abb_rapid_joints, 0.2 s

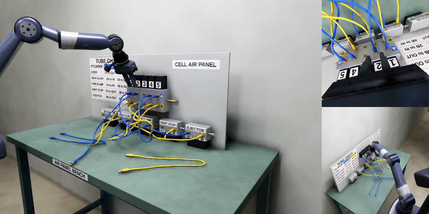R joints 31 50 41 16 65 -36, 677 -302 270, 47 2 -89, -3 100 0, 28. Torso joints 548. Base. Camera -157 -1149 390, 77 61 -20, 62 -78 -1
MoveAbsJ [30.8,50.4,41.3,16.1,65.2,-36.0], vmax, fine, tool0;
g_MoveTo 27.7;
Set_torso [547.8];
Set_base [0.0,0.0,0.0];

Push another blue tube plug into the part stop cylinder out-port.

MoveAbsJ [30.9,50.0,41.5,16.1,65.4,-36.0], vmax, fine, tool0;
